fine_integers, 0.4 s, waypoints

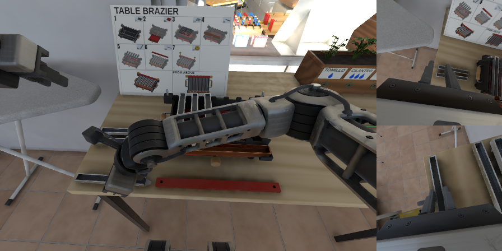R 277 191 18, 2 58 -82, 100 -4 0, 20. L 414 300 210, 57 -1 -82, -3 -100 0, 28. Base. Head 1 49. Camera 118 2 407, 66 1 -75, 2 -100 0
27707,19108,1827,-19108,-18359,-6050,1953,41359,30010,20950,29911,-395,9445,2756,0,0,0,216,8527

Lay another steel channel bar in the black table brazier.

27884,18890,3834,-19711,-17857,-6220,0,41362,30012,20949,29910,-395,9446,2756,2,4,1,202,8520
